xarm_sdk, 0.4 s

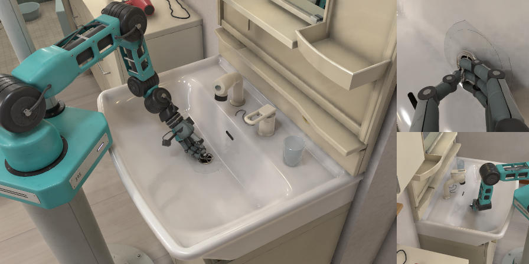R 355 333 677, 69 -19 -70, -67 18 -72, 0, tips 0 -7 121, 19 3 122, 0 8 123, -19 5 122. Camera 696 -507 1590, -28 69 -67, 94 32 -6
arm.set_servo_cartesian([355.2, 333.3, 677.2, -134.1, 0.2, -105.2])
arm.set_gripper_position(0)
arm.move_thumb(0.0, -6.8, 120.7)
arm.move_index(19.3, 3.1, 122.1)
arm.move_middle(0.0, 7.8, 123.1)
arm.move_ring(-19.3, 4.7, 122.2)

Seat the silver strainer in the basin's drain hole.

arm.set_servo_cartesian([355.7, 333.3, 674.0, -134.2, 0.2, -105.3])
arm.set_gripper_position(13)
arm.move_thumb(0.0, -8.5, 120.8)
arm.move_index(19.3, 3.5, 122.4)
arm.move_middle(0.0, 8.5, 122.9)
arm.move_ring(-19.3, 5.5, 122.1)
